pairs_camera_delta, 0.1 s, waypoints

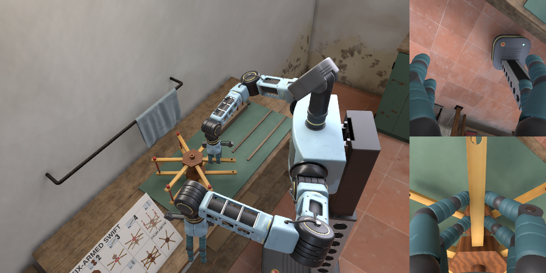R 53 110 1572, 11 67 73, -12 74 -66, 11, tips 19 -14 130, 19 13 130, -19 13 130, -19 -14 130. L -10 303 985, 11 68 73, 17 -74 66, 112, tips 19 66 131, 19 -66 131, -19 -66 131, -19 66 131. Base. Camera 1404, -11 -68 -73

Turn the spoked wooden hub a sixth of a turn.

R: position x=-2 y=+3 z=-4 rotation rx=+0.1 ry=+1.7 rz=+2.3 grip=-11 thumb thumb_x=+0 thumb_y=+2 thumb_z=-1 index index_x=+0 index_y=-4 index_z=-1 middle middle_x=+0 middle_y=-4 middle_z=-1 ring ring_x=+0 ring_y=+4 ring_z=-1 | L: position x=+0 y=+0 z=+0 | base forward=+0 left=+0 turn_left=+0.0
